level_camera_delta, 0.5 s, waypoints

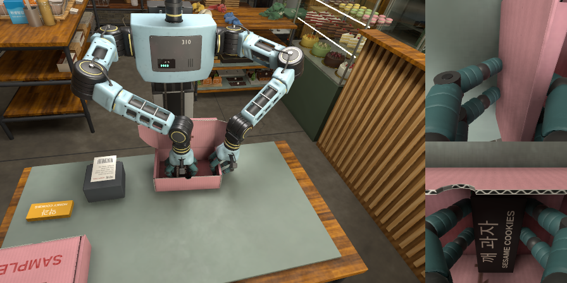R -62 725 611, -1 100 5, -99 0 -12, 49, tips 19 -30 131, 19 35 131, -19 33 130, -19 -31 130. L 83 743 652, -22 97 -3, -96 -22 -14, 5, tips 18 21 130, 19 0 128, -19 -2 129, -19 20 130. Base. Camera 776, 5 67 74, 100 -7 0

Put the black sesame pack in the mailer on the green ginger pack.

R495469497499500500531t500482500i500514499m500515500r500483500 L500499500500500500495t500495499i500507497m500509495r500490496 B500500500
